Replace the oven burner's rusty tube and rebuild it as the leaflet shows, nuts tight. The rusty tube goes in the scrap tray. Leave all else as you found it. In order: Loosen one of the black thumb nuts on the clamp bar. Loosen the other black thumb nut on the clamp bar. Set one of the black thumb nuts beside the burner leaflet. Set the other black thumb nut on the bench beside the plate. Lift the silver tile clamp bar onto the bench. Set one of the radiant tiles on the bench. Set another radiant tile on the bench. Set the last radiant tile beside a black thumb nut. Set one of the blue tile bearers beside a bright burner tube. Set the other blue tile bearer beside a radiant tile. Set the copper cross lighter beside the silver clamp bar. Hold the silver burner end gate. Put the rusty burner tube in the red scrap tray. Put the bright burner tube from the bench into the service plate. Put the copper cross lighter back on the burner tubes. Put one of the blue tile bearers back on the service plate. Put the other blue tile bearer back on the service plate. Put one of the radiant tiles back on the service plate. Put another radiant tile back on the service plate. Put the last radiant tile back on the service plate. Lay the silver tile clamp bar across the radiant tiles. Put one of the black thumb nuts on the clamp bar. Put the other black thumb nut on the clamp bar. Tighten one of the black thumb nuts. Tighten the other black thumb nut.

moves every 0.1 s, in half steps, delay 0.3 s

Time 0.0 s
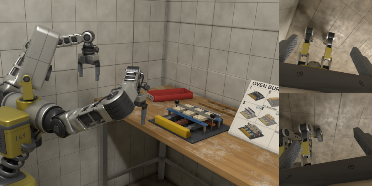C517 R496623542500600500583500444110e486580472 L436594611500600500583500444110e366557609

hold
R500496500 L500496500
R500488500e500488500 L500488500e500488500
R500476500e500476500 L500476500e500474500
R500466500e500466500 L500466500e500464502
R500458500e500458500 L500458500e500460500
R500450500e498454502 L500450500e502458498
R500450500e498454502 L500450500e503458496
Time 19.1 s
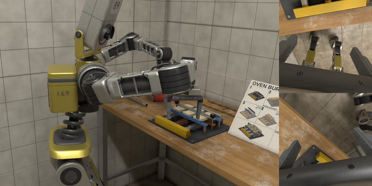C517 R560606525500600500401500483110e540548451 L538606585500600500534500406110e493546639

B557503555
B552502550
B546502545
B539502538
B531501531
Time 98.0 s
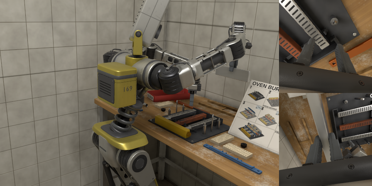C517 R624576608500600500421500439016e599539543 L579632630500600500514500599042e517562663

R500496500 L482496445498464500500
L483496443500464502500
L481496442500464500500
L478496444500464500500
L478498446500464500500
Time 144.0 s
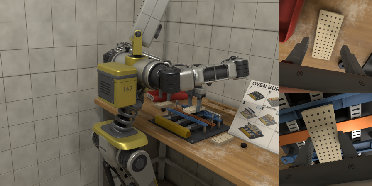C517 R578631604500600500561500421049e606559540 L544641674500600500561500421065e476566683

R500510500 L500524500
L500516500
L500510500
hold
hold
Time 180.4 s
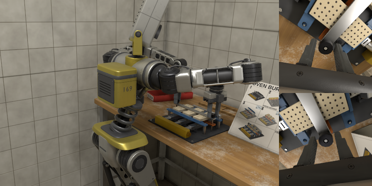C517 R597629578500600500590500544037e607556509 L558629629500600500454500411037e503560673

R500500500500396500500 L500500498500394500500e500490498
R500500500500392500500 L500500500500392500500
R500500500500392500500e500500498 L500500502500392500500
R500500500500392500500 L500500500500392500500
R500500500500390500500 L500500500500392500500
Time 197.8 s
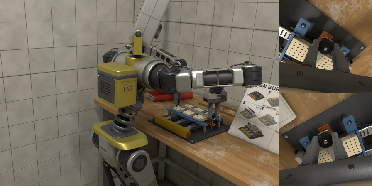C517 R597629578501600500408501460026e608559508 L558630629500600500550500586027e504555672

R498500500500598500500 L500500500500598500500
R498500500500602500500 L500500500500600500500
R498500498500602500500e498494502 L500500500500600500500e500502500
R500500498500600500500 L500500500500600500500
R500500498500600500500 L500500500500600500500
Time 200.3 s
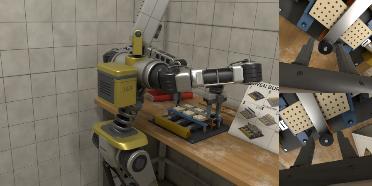C517 R597629578500600500590500544046e607556509 L558630629500600500454499411046e503560673

R501446492500490500500 L488450496500492500500
R501442482500482500500 L480448499500482500500
R498444473500474500500 L471446502500474500500
R497446469500468500500 L467448503500468500500
R495448467500466500500 L467448505500466502500e467464505
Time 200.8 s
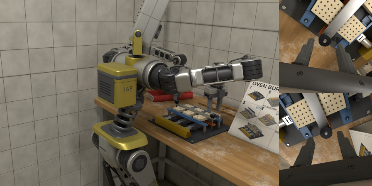C517 R597619576500600500587500549046e605551505 L557620629500600500458500409046e500554674

R495450467500466500500 L467448505500466502500
R495452467500466500500 L467450505500466500500
R495454467498468500500 L469452505500468500500
R495458469498470500500 L471454506500470502500
R496466475500474502500 L475464506500474502500
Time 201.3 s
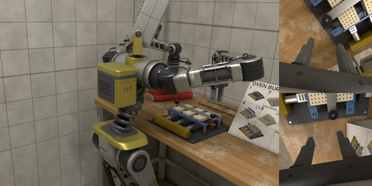C517 R596604568500600501568499573046e602549494 L547605630500600500488500401046e490546676

R497474481500482502500 L481474505500482500500
R498486490498490500500 L490484502500490500500
R499494496
hold
hold
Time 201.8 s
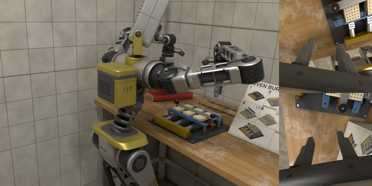C517 R595595560500600500549500587046e599549489 L541595631501600500512500401046e484542676

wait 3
R500502500
hold
L500500500500498500500
hold
hold
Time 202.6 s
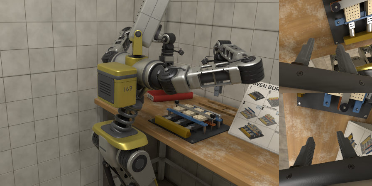C517 R595594560500600500548500587046e599549489 L541595631500600500513500401046e484542676

hold
hold
hold
hold
hold
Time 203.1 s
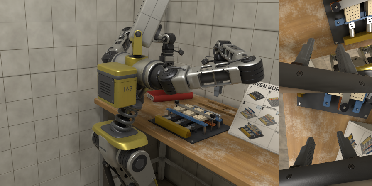C517 R595595560500600500548500587046e599549489 L541595631500600500513500401046e484542676

hold
hold
hold
hold
hold
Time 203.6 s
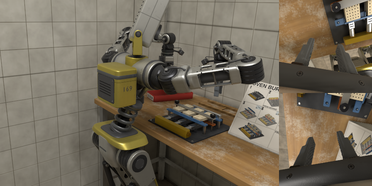C517 R595595560500600500548500587046e599549489 L541595631500600500513500401046e484542676

done
